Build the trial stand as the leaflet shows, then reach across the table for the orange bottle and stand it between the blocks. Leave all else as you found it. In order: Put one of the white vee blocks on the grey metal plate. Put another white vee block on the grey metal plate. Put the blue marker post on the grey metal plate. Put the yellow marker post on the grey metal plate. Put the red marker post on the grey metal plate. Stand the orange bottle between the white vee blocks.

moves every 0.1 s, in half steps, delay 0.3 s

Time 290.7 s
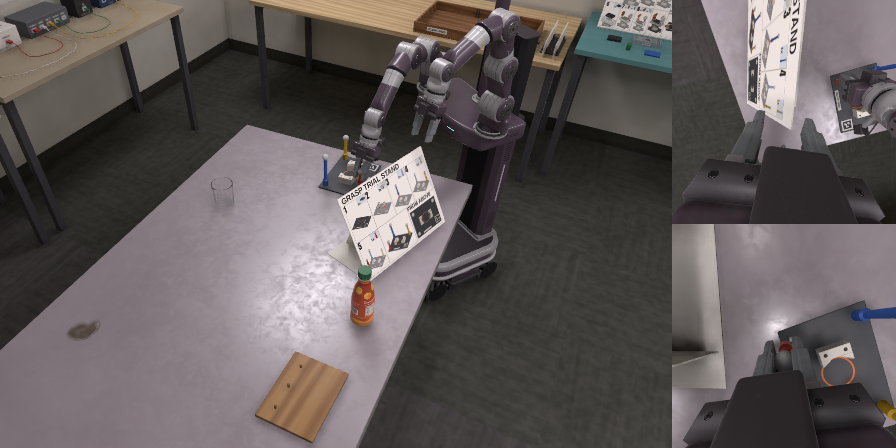C541 R524808669479594473418499557023e569715733 L575750650480596482436501577051e640672699

hold
hold
R499500503
R496502502
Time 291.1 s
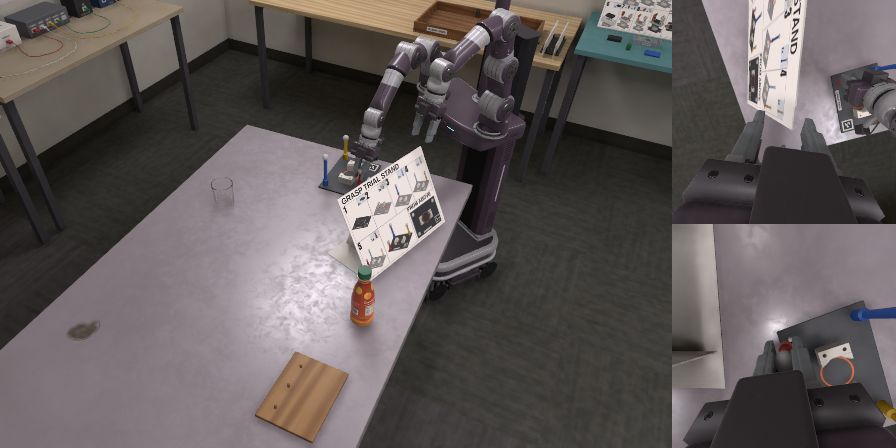C541 R524808669480594473418499557023e569715733 L575750649480596482436501577051e640672699

R494504501
R492506502
R492506502
R494504501
R494504501
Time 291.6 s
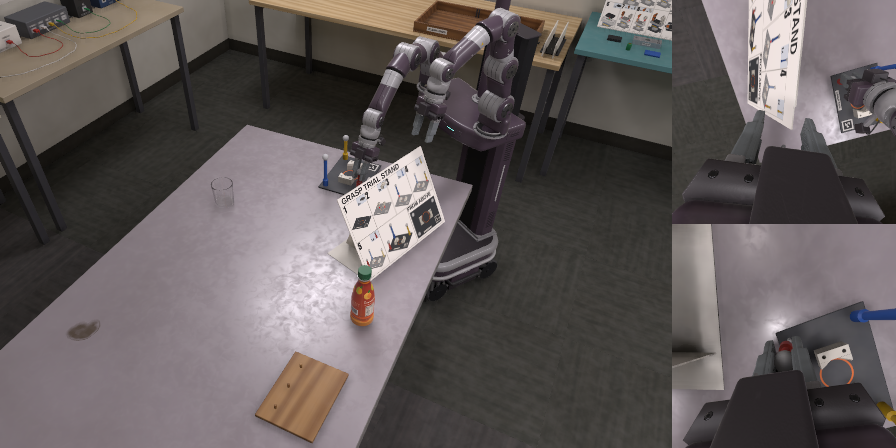C541 R523809669480594473418499557023e568716733 L575750649480596482436501577051e640672699

R496506502
R499506503
R501508502
R501508502
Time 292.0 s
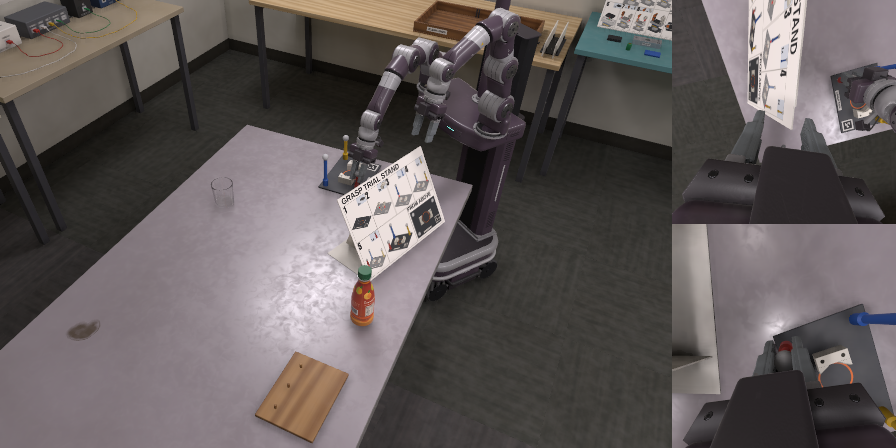C541 R521811669480594473418499557023e567718732 L575750649480596482436501577051e640672699

R501508502
R501508502
R501508502
R501508502
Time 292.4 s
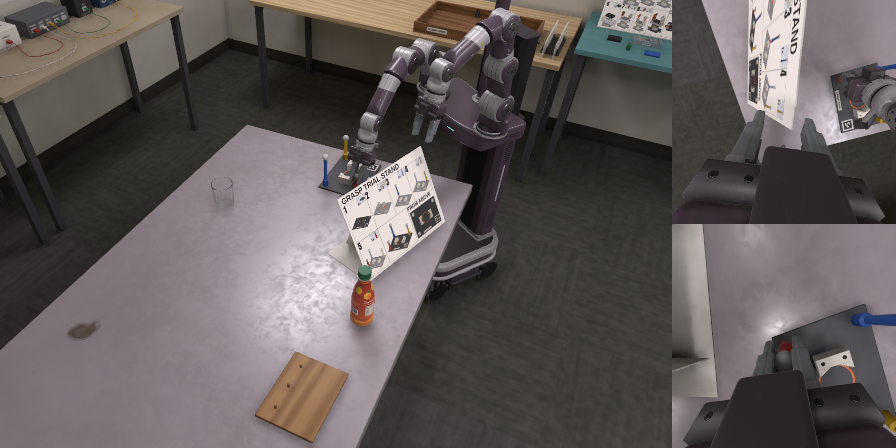C541 R521813669480594473418499557023e567720732 L575750649480596482436501577051e640672699

R501508502
R501508502
R501508502
R501506502
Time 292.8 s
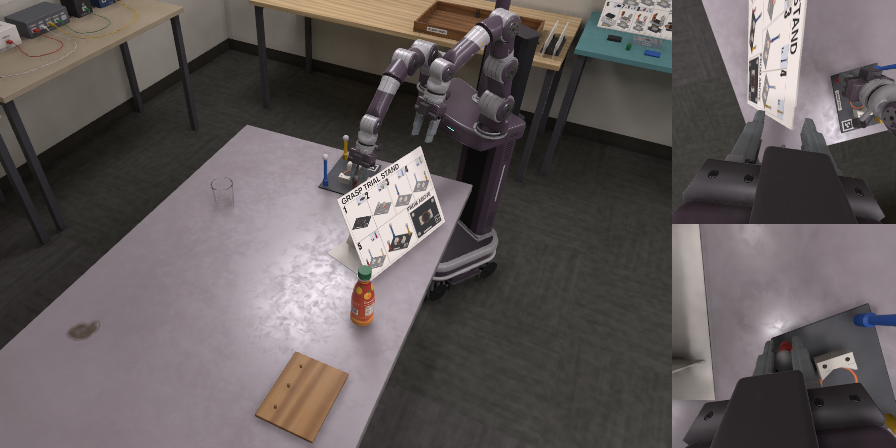C541 R521815669480594473418499557023e567721731 L575750649480596482436501577051e640672699

hold
hold
R501498502
hold
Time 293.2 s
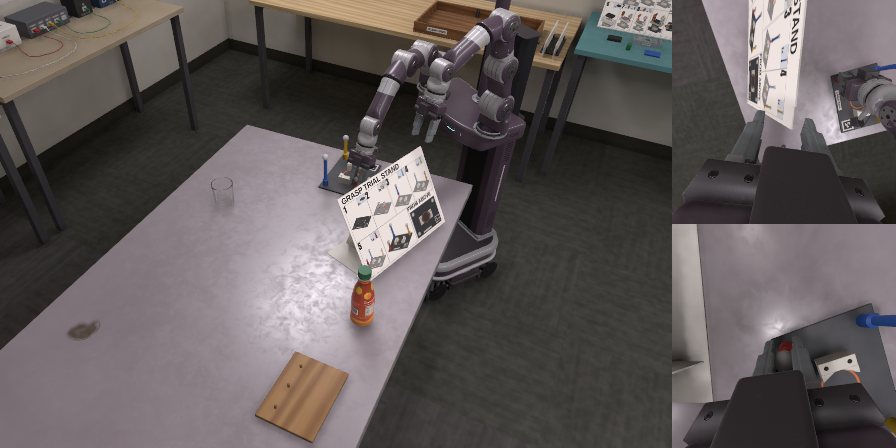C541 R521817669479594472418499557023e566722731 L575750649480596482436501577051e640672699

hold
hold
hold
R501498502500500500527
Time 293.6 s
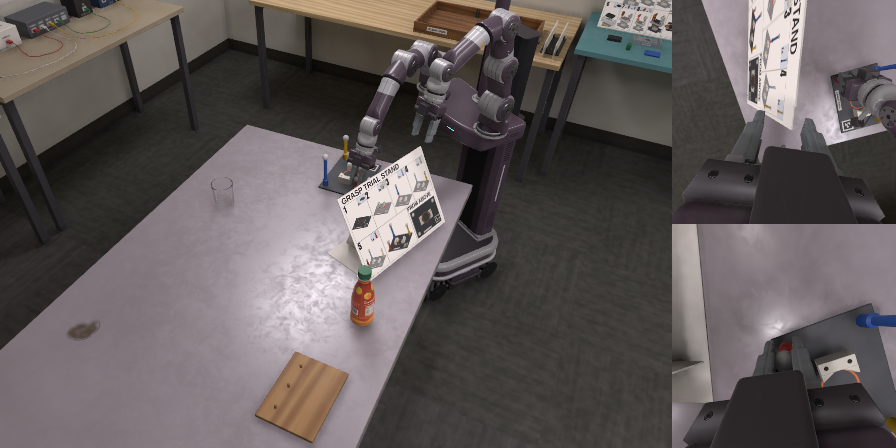C541 R521817669480594473418499557023e566722731 L575750649480596482436501577051e639672699

hold
hold
hold
R503486507 L508500485500494500500
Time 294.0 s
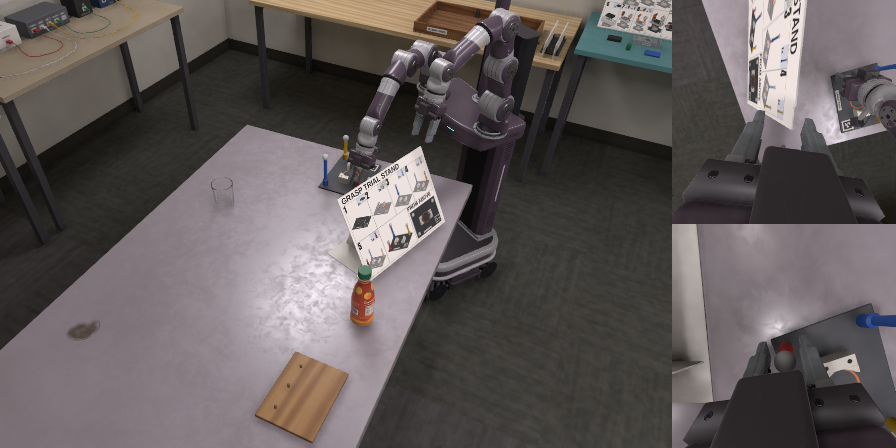C541 R521817669479594473418499557050e566722731 L575750649480596482436501577051e640672699

R510462515 L528506447497486504500
R517440525 L542510417495480504500
R518430533 L547510409495476504500
R516428543 L545510409494476505500
R516428557 L544510408494476505500
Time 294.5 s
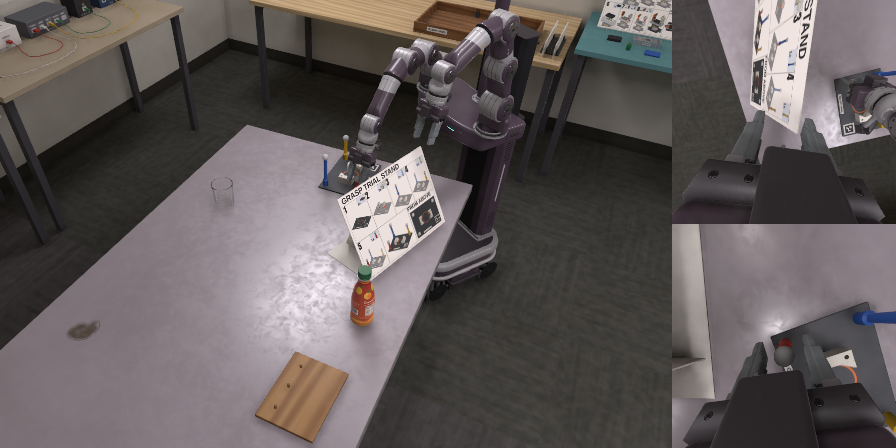C541 R522813670479594473418499557050e567719732 L578751644480596481432501574051e639672698

R519428566 L537508425494480505500
R518428569 L520502464
R517428572
R518428574
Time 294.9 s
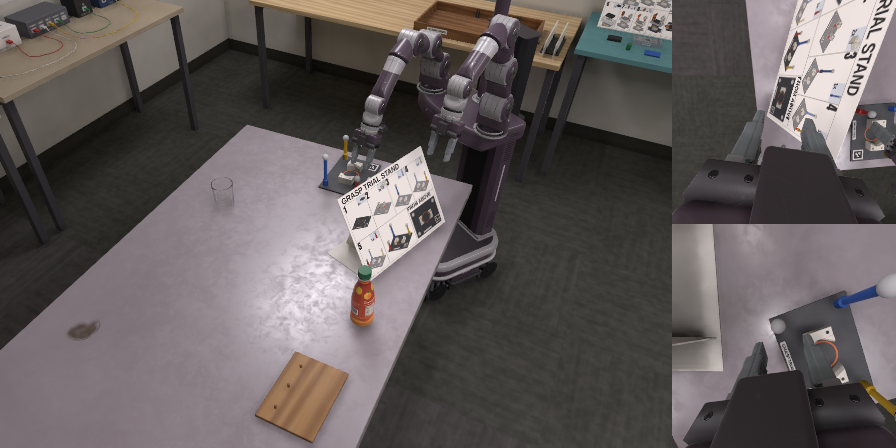C541 R525798679479594472418498557050e572703741 L588754623480595475420500560051e638674690

R518428574
R519428571
R518428569
R518428569
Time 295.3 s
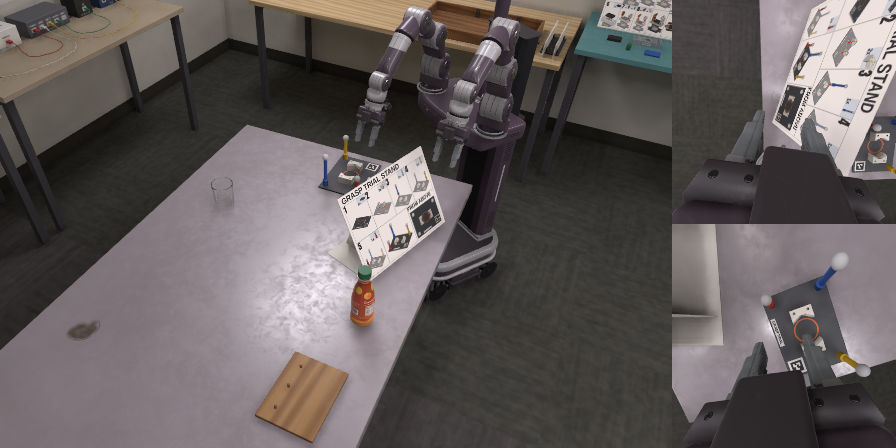C541 R529783694479594472418499557050e578689755 L590755618480594472418500557051e638674688

R519428571
R519428571 L502498504
R515442559
R508470531
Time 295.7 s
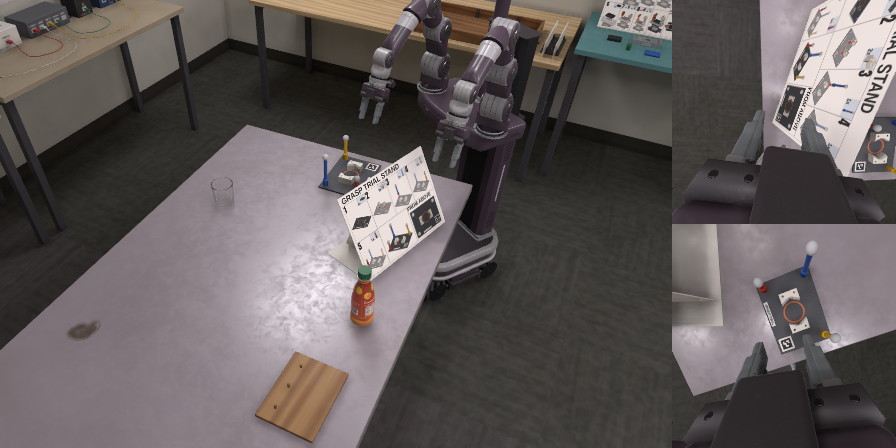C541 R533767709479594472418499557050e587679770 L590755618480594472418500557051e638674688

hold
hold
hold
hold
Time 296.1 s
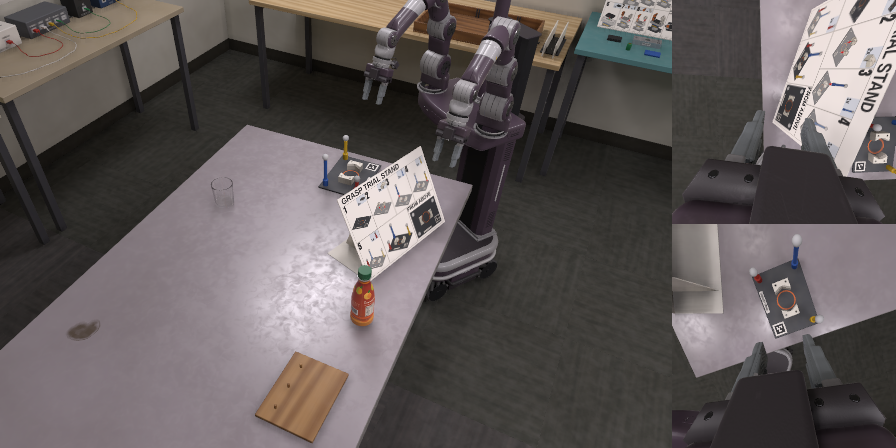C541 R536756720479594472418499557050e595675780 L591755619480594472418500557051e638674688

hold
L500498504
L500498504
hold
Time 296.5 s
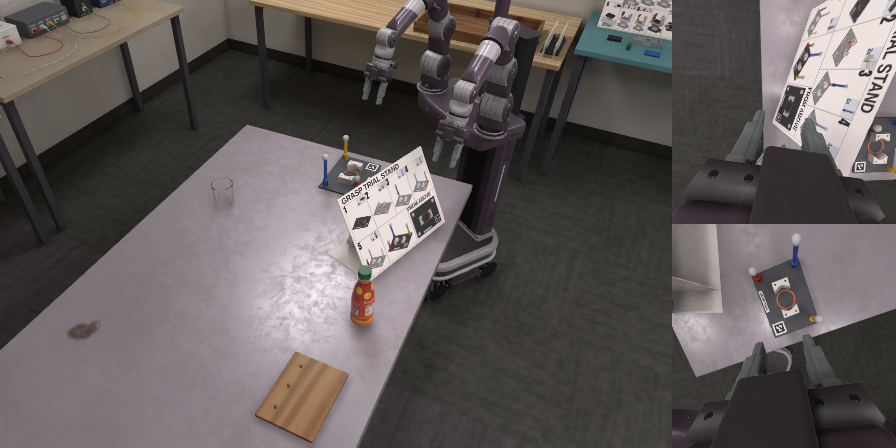C541 R536756720480594473418499557050e595675780 L590755619480594472418500557051e638674688

R501498502 L502498504
hold
hold
B499503500
B496509500
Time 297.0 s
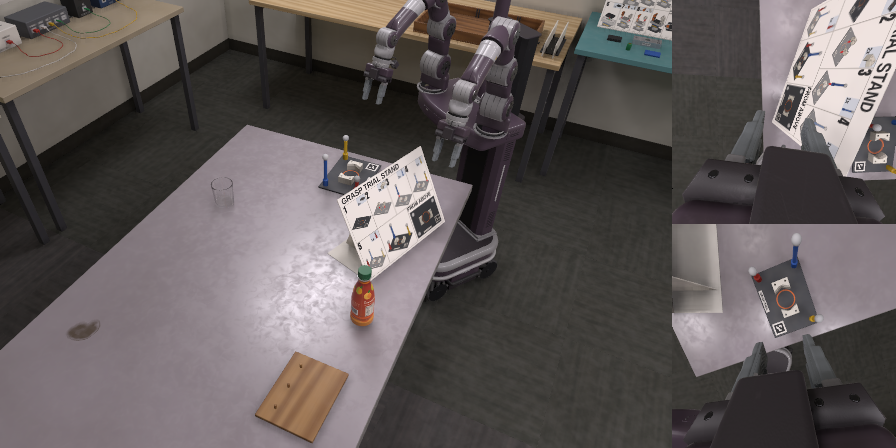C541 R536756720480594473418499557050e595675780 L590755619480594472418500557051e638674688

B493516500
B490523500
B486531500
B483538501
B481543501
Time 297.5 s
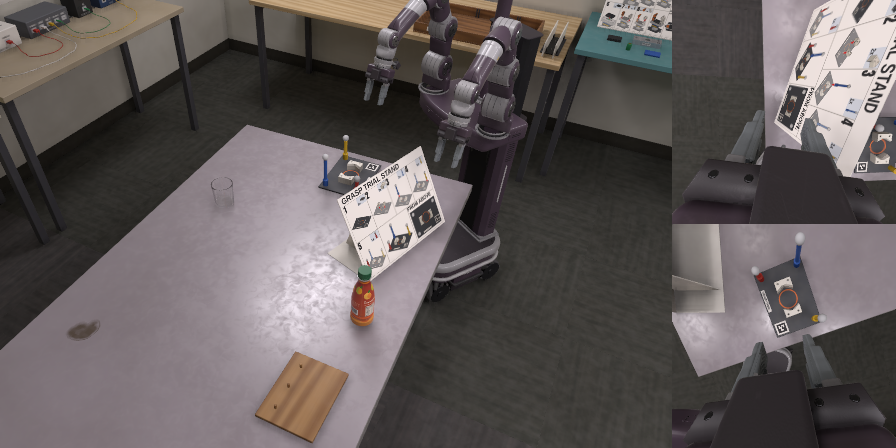C541 R538756718480594472418499557050e598675777 L593755617481594472418500557051e641674686

B479548500
B477552500
B475556501
B474560501
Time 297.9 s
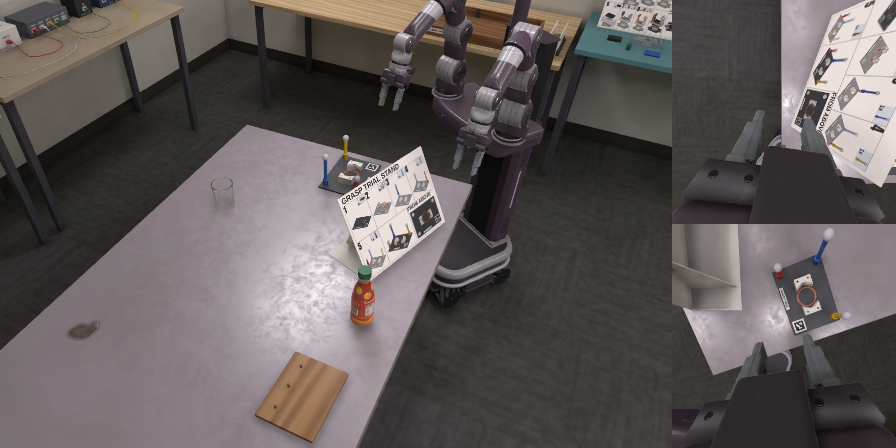C541 R553756707480594472418499557050e612675766 L608755606480594472418500557051e655674675

B473563501
B472563501
B471564500
B472564500
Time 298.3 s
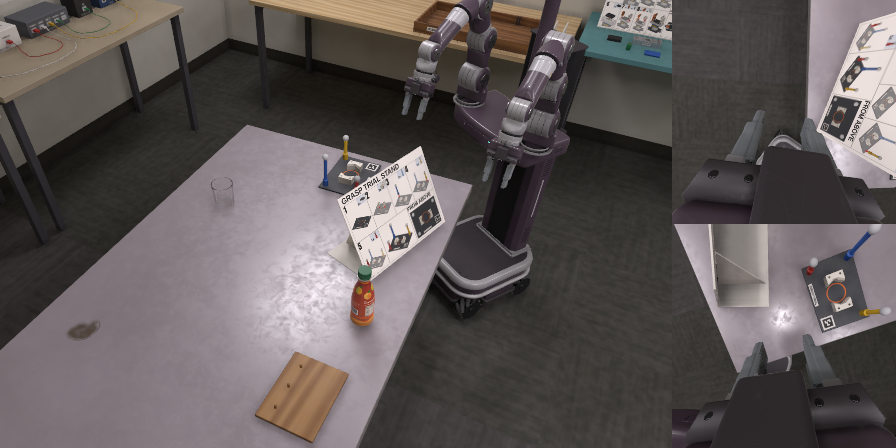C541 R571756692480594472417499556050e633675750 L626755592481594472418500557051e677674659

B473562501
B473561501
B475557500
B477554500
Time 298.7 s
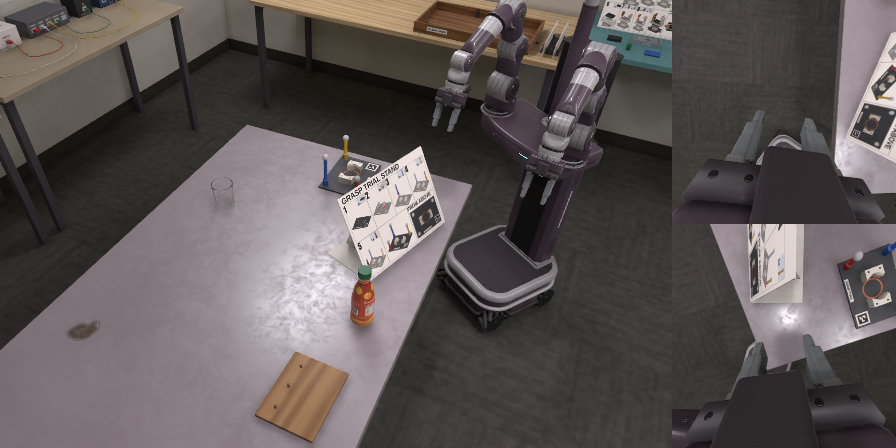C541 R599756671480594472417499556050e658675731 L654755571480594472418500557051e701674640

B478549501
B480544501
B484537500
B486532500
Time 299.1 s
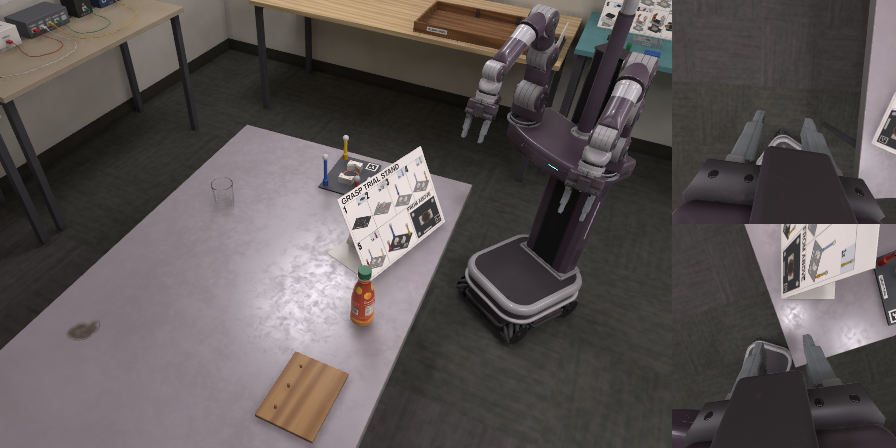C541 R621756654480594473417498556050e680675714 L676755553480594472418500557051e723674623

B489525501
B492518500
B495510500
B499504500
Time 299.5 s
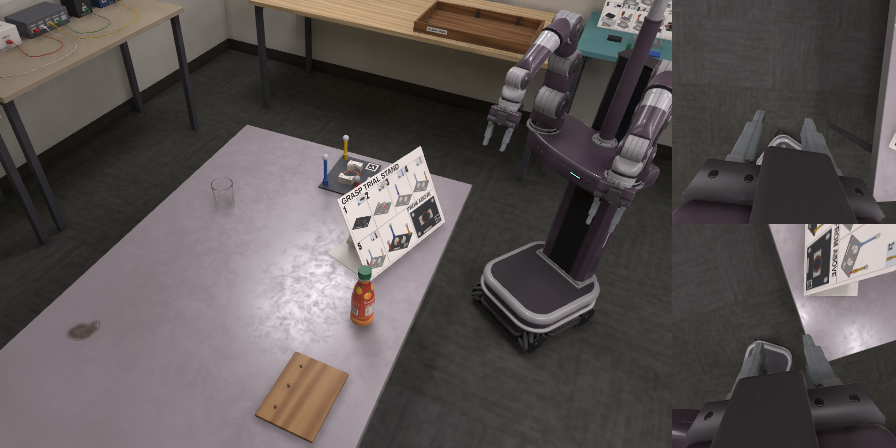C541 R635755643479594472417498556050e695675703 L690755543480594472417500556051e739674612

B505502499
B511503498
B517506497
B524509495
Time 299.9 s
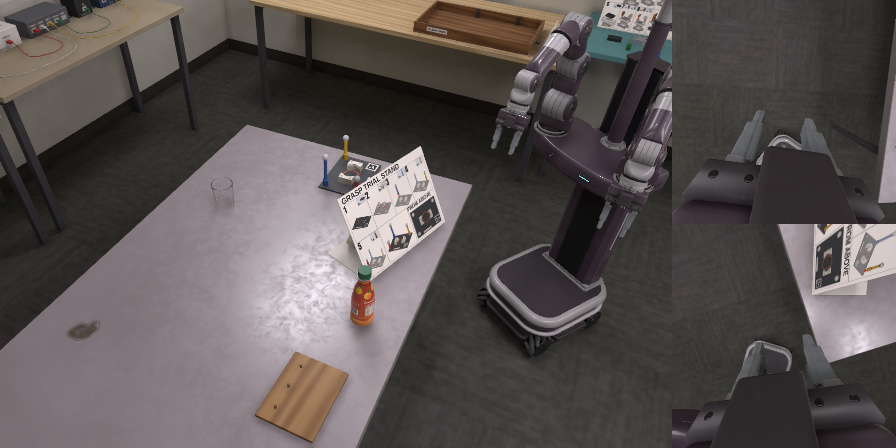C541 R641755639480594472417498556050e699675699 L696755539480594472417500556051e743674608

B530512493
B535514492
B541515492
B546517491
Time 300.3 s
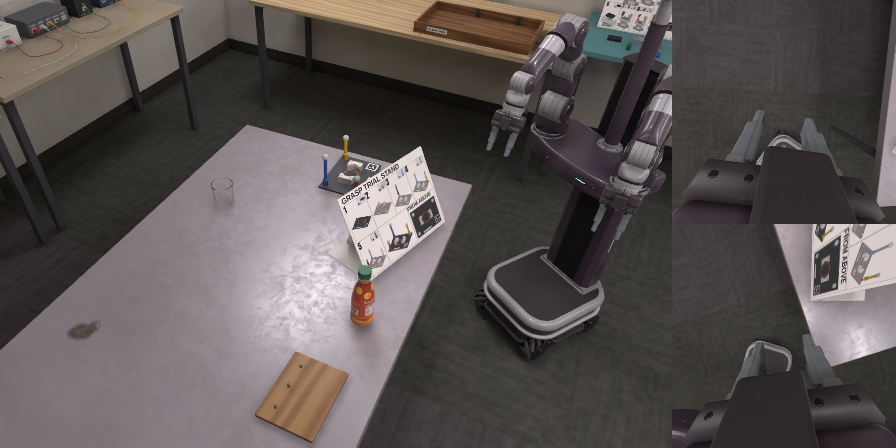C541 R636755635479594472418499557050e694675694 L690754534480594472418500557051e737674603

B551519489
B555521488
B558522488
B561523487
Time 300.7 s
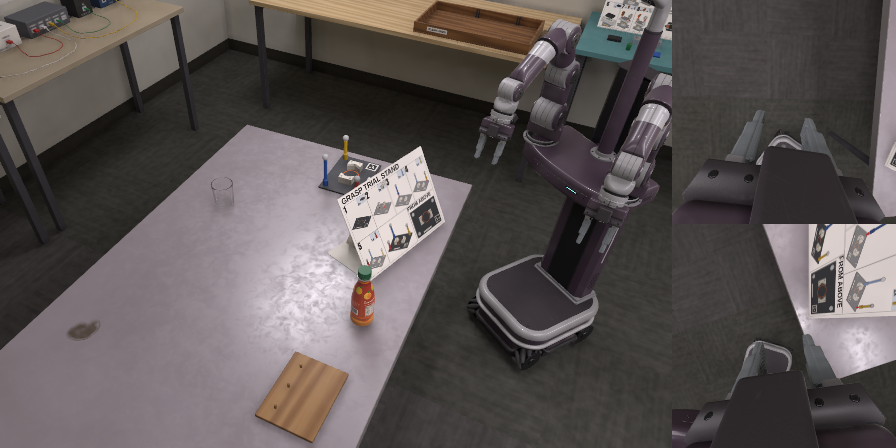C541 R625755625479594473419499559050e683675681 L676754523480594472419500559051e723674588

B564524486
B566524486
B567525486
B568526486
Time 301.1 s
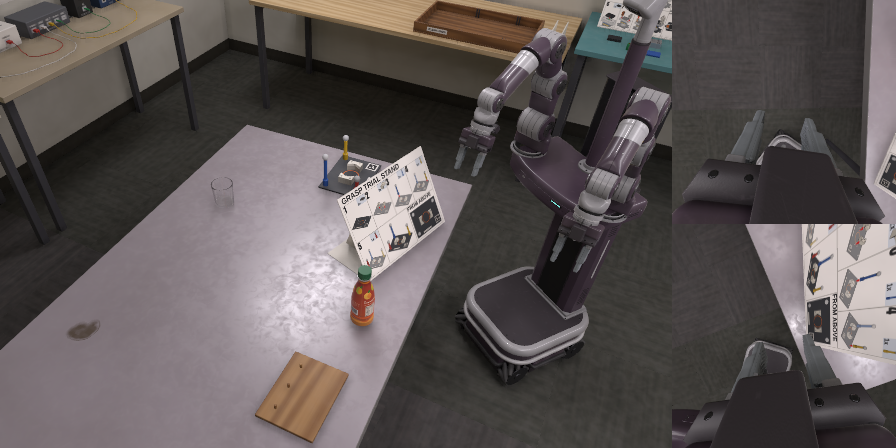C541 R603756607478594474422499562050e665675663 L650755503478594473422500562051e702674569

B566525486
B566524486
B565524487
B562523487
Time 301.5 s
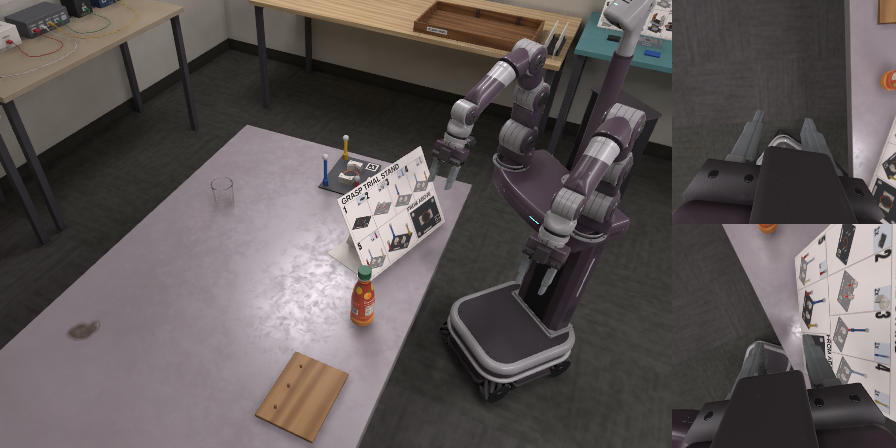C541 R579756589477594475424499565050e644675643 L622755483478594474425500566051e677674547

B558522488
B556521488
B552520489
B547518490
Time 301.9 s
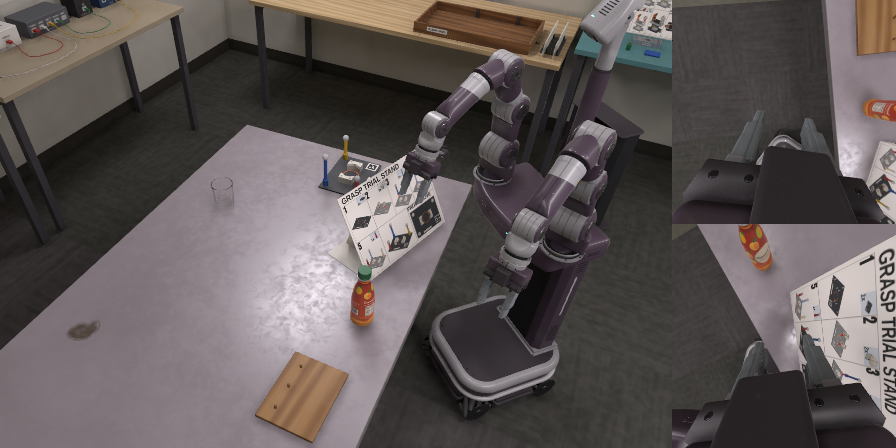C541 R555756573476594476427499568050e623675624 L594755466477594475427500569051e652674527

B543516491
B537514492
B531512494
B525510495
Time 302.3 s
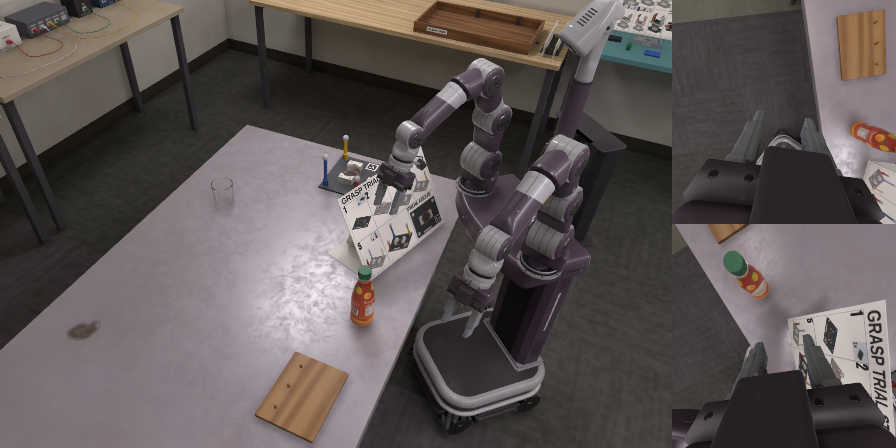C541 R536756561475594477429499571050e605675609 L571755452476594476430500571051e631674512

B519507496
B512505497
B506502499
hold
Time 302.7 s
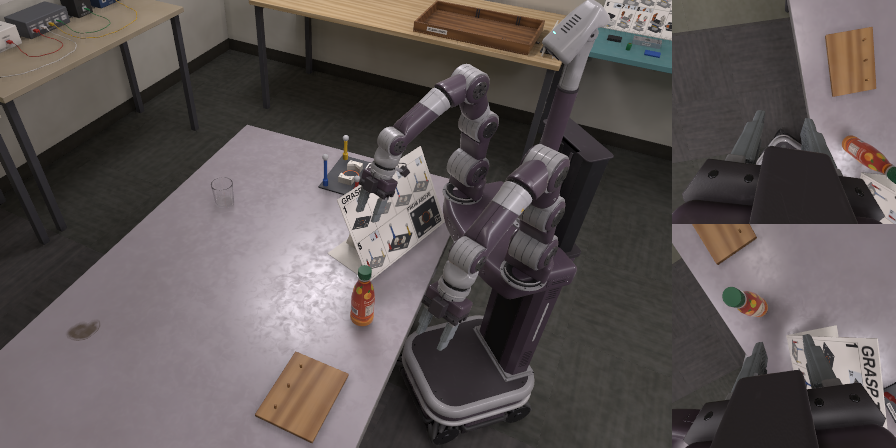C541 R524756554474594477431499572050e594675601 L556755444475594477431500573051e618674503

hold
hold
hold
R505506464501498497518
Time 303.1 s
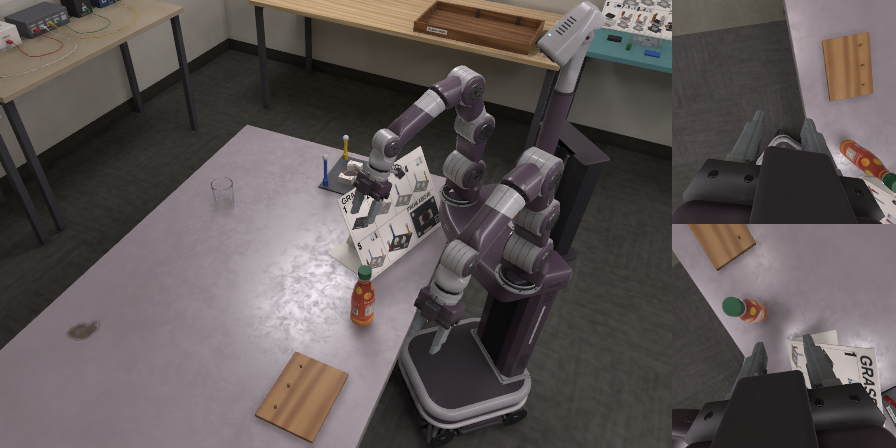C541 R521756552474594477431499573050e591675599 L553755443475594477432500573051e614674501

R514514431503496496500
R516516419503494496500
R517516416503494496500
R516518419502494495500
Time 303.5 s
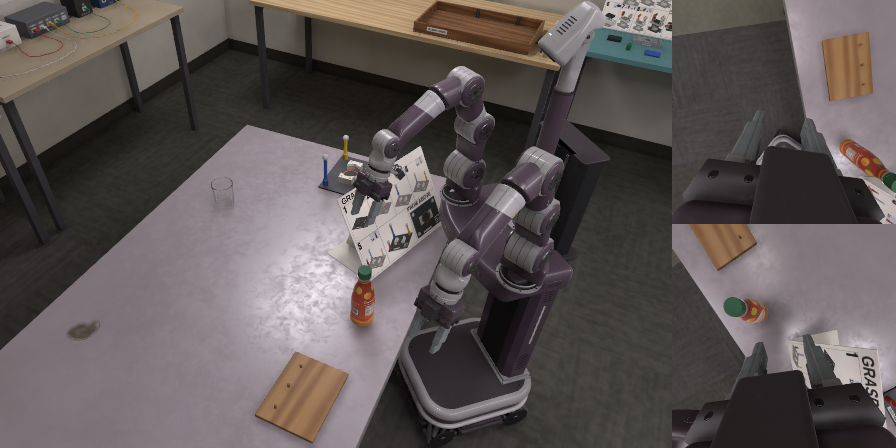C541 R521756549475594478431499572061e590675597 L553755443475594477432500573051e614674500

R515522424
R505536446499498498500
R498548468499498498500
R498534486
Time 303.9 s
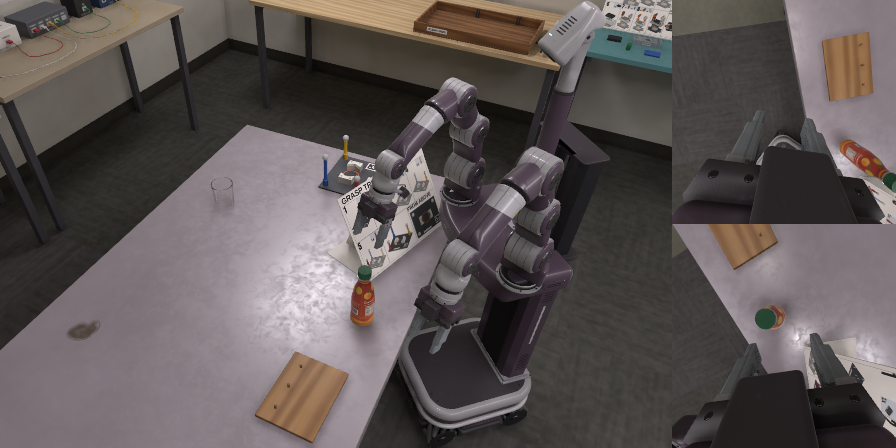C541 R524761531479596480428499569068e584679587 L553755443475594477432500573051e614674501

R499510498
hold
hold
R497520499
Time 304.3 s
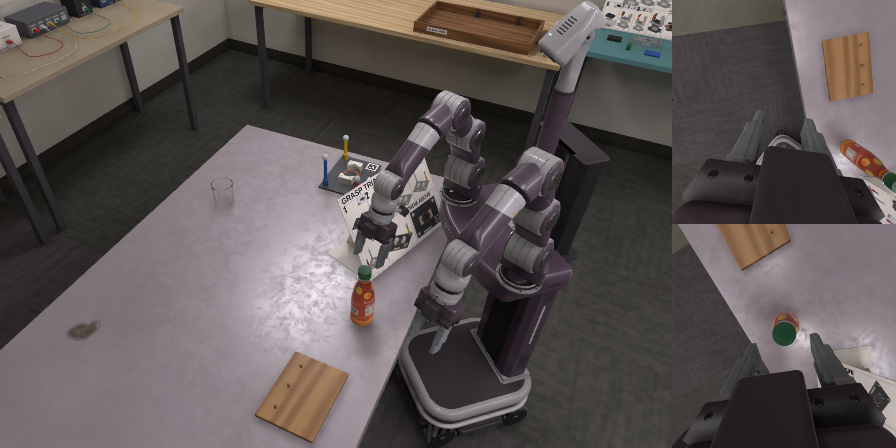C541 R524769523481596480427500568068e579683579 L553755443475594477432500573051e614674501

R493542495498500501500
R493544495
R496534495
R496530495
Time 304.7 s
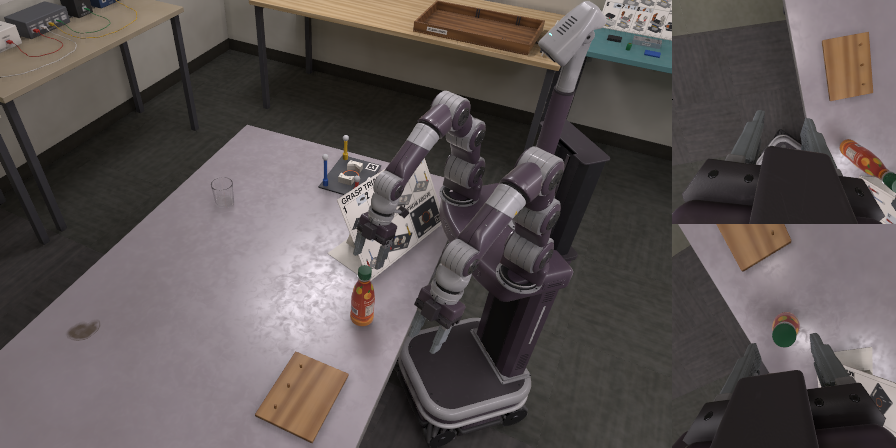C541 R524771523481596480427500568068e578684579 L553755443475594477432500573051e614674501

R496528495
R499518498
hold
hold
